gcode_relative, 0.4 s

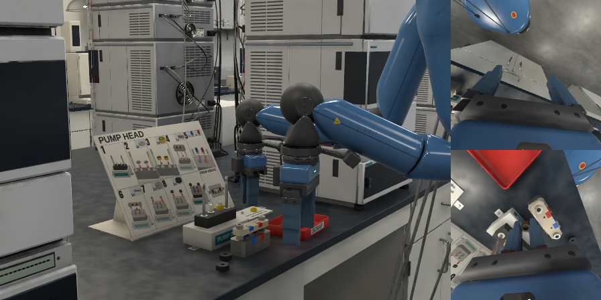R 496 -113 113, 1 0 -100, -72 69 0, 19. L 264 287 182, 0 0 -100, 0 100 0, 94. Base. Camera 16 1274 506, 36 -92 -18, -93 -37 0

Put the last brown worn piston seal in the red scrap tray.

T1 G91 G1 X-49.7 Y-66.1 Z-28.7 A0.1 B0.2 C-36.3 S0.0
